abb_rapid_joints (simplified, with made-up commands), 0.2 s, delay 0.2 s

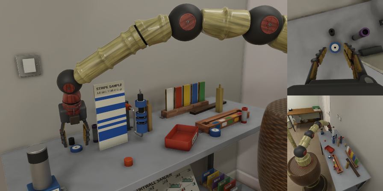R joints -45 69 6 45 -25 53 -102, 705 551 48, 35 -13 -93, -32 -95 1, 66. Torso joints 296. Camera -116 905 442, 72 -64 -25, -67 -74 -4
MoveAbsJ [-45.5,68.6,5.8,45.0,-25.1,53.5,-101.9], v10, fine, tool0;
g_MoveTo 65.5;
Set_torso [295.9];

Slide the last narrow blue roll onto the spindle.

MoveAbsJ [-45.0,71.1,5.3,42.9,-25.0,53.5,-102.5], v80, fine, tool0;
g_MoveTo 41.5;
